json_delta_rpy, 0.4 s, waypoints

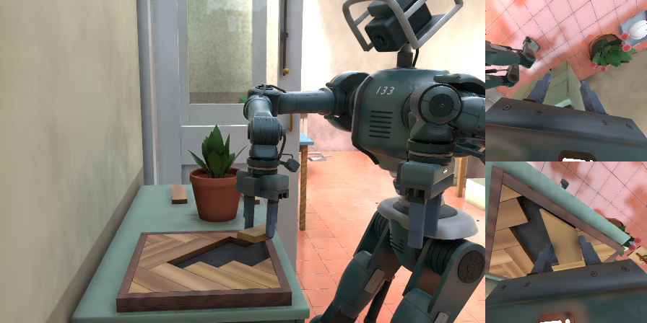R 460 133 90, 6 4 -100, -53 85 0, 48. L 290 443 169, 0 0 -100, 84 55 0, 58. Base. Camera 774 1038 433, -29 -94 -20, -96 29 0

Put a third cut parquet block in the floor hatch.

{"right": {"position": {"x": 0.0, "y": 1.6, "z": -23.4}, "rotation": {"roll": 0.2, "pitch": -0.2, "yaw": 0.1}, "grip": 0.34}, "left": {"position": {"x": -0.1, "y": 0.0, "z": 0.0}}, "base": {"forward": 0.0, "left": -0.1, "turn_left": 0.0}}
